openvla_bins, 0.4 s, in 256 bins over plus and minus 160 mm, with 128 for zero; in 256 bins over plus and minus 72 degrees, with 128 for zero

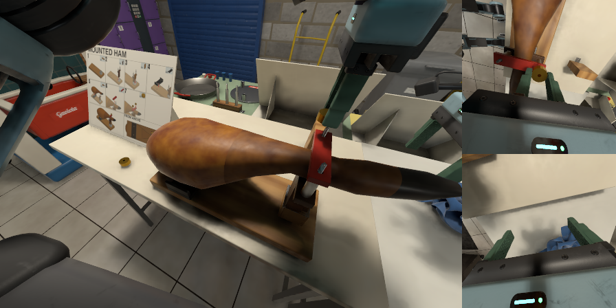R 401 14 322, 0 72 70, 42 -64 65, 110. L 153 -62 234, -1 72 70, 40 -64 66, 28. Base. Head 14 45. Camera 377, 0 -71 -70

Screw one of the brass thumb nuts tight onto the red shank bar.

128 128 128 128 128 128 254 131 135 132 128 128 128 47 128 128 128 128 128
